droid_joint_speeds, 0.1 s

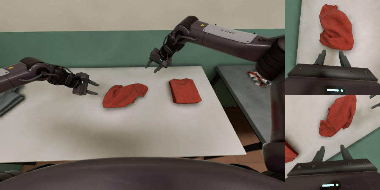R joints 100 28 -105 74 -54 21 -26, 634 -52 201, 18 45 -87, 12 87 48, 52. L joints 99 72 -113 102 -45 13 26, 532 280 129, 31 -43 -85, -93 2 -36, 44. Torso joints 737. Base. Head 0 54. Camera 129 2 637, 58 0 -82, 0 -100 0

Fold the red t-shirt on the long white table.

[-0.10, -0.32, 0.08, -0.33, -0.25, -0.08, 0.65, 0.54, 0.04, -0.36, 0.06, -0.33, -0.24, 0.05, 0.12, 0.56, 0.000, 0.000, 0.000, 0.00, 0.00, 0.00]
